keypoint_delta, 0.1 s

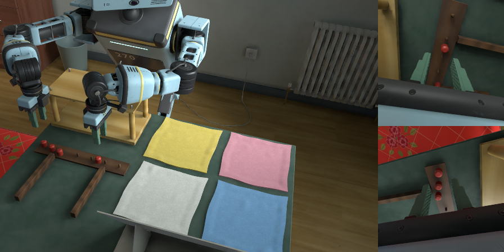R -484 859 1003, -1 100 -3, 28 3 96, 38. L -252 859 932, 0 100 -3, -27 -3 -96, 38. Base. Camera 981, 4 65 76, 100 -7 0

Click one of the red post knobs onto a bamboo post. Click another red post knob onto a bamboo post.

R501539488502501504502499504 L489539487501502507501498507 B500500500
